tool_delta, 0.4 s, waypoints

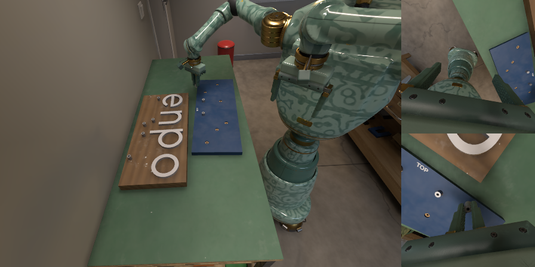R -61 602 952, -1 100 -1, -74 0 67, 14. L 244 364 444, 0 100 0, -75 0 67, 110. Base. Camera 698, -4 73 69, 100 6 0

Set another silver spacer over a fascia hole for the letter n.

R456479520501499500486 L500500500500500500500 B500500500
